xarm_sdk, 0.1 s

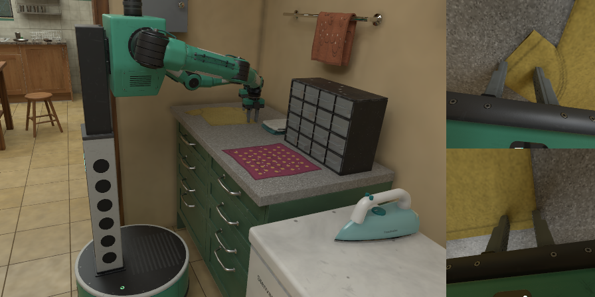R 690 104 924, 0 0 -100, 100 -7 0, 34. L 772 326 924, 0 -1 -100, -100 6 0, 39. Base. Camera -186 -1489 1485, 38 85 -38, 92 -39 5
right.set_servo_cartesian([689.9, 103.6, 924.3, 180.0, -0.2, 86.3])
right.set_gripper_position(262)
left.set_servo_cartesian([772.2, 326.0, 924.5, -179.8, -0.3, -93.2])
left.set_gripper_position(301)
base.move(0.0, 0.0, 0.0)

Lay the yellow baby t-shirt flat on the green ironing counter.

right.set_servo_cartesian([689.8, 103.5, 920.9, 180.0, -0.2, 86.3])
right.set_gripper_position(263)
left.set_servo_cartesian([772.6, 325.8, 921.2, -179.9, -0.4, -93.2])
base.move(0.0, 0.1, 0.0)
